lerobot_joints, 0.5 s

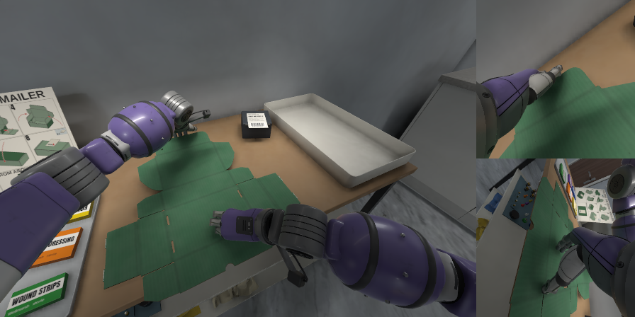R joints 76 33 -81 122 36 -49 -21, 406 69 16, 54 12 -83, -18 98 2, 84, tips 14 -3 124, 18 96 125, 4 96 125, -12 97 122. L joints 87 34 -54 60 33 -75 58, 672 320 32, -7 -5 -100, -80 -60 8, 0, tips 64 -96 79, 23 -81 105, 5 -84 111, -13 -79 106. Torso joints 434. Base. Head 12 42. Camera 166 17 474, 73 15 -67, 21 -98 0
{"right_j1.pos": 75.7, "right_j2.pos": 33.1, "right_j3.pos": -80.7, "right_j4.pos": 121.7, "right_j5.pos": 35.6, "right_j6.pos": -49.3, "right_j7.pos": -21.1, "right_grip.pos": 88, "right_thumb_x.pos": 13.9, "right_thumb_y.pos": -3.2, "right_thumb_z.pos": 124.4, "right_index_x.pos": 18.2, "right_index_y.pos": 95.9, "right_index_z.pos": 125.2, "right_middle_x.pos": 4.1, "right_middle_y.pos": 96.0, "right_middle_z.pos": 125.3, "right_ring_x.pos": -12.4, "right_ring_y.pos": 96.7, "right_ring_z.pos": 121.6, "left_j1.pos": 86.9, "left_j2.pos": 33.6, "left_j3.pos": -54.4, "left_j4.pos": 60.2, "left_j5.pos": 33.4, "left_j6.pos": -75.2, "left_j7.pos": 58.1, "left_grip.pos": 0, "left_thumb_x.pos": 64.1, "left_thumb_y.pos": -96.1, "left_thumb_z.pos": 79.3, "left_index_x.pos": 23.0, "left_index_y.pos": -81.0, "left_index_z.pos": 105.2, "left_middle_x.pos": 4.7, "left_middle_y.pos": -83.5, "left_middle_z.pos": 111.1, "left_ring_x.pos": -13.3, "left_ring_y.pos": -79.3, "left_ring_z.pos": 105.6, "t1.pos": 434.5, "forward.pos": 0.0, "left.pos": 0.0, "turn_left.pos": 0.0, "pan.pos": 12.0, "tilt.pos": 42.0}

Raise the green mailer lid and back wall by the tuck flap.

{"right_j1.pos": 75.6, "right_j2.pos": 32.5, "right_j3.pos": -81.3, "right_j4.pos": 120.4, "right_j5.pos": 35.4, "right_j6.pos": -49.8, "right_j7.pos": -21.3, "right_grip.pos": 84, "right_thumb_x.pos": 16.9, "right_thumb_y.pos": -1.2, "right_thumb_z.pos": 124.4, "right_index_x.pos": 26.1, "right_index_y.pos": 94.3, "right_index_z.pos": 125.8, "right_middle_x.pos": 4.1, "right_middle_y.pos": 96.3, "right_middle_z.pos": 125.3, "right_ring_x.pos": -12.5, "right_ring_y.pos": 96.5, "right_ring_z.pos": 121.6, "left_j1.pos": 93.0, "left_j2.pos": 38.5, "left_j3.pos": -53.2, "left_j4.pos": 78.1, "left_j5.pos": 39.0, "left_j6.pos": -93.4, "left_j7.pos": 61.9, "left_grip.pos": 0, "left_thumb_x.pos": 64.4, "left_thumb_y.pos": -96.2, "left_thumb_z.pos": 79.6, "left_index_x.pos": 23.0, "left_index_y.pos": -80.2, "left_index_z.pos": 104.2, "left_middle_x.pos": 4.7, "left_middle_y.pos": -83.2, "left_middle_z.pos": 111.1, "left_ring_x.pos": -13.2, "left_ring_y.pos": -78.1, "left_ring_z.pos": 105.5, "t1.pos": 434.3, "forward.pos": -0.1, "left.pos": 0.0, "turn_left.pos": 0.0, "pan.pos": 12.0, "tilt.pos": 41.9}
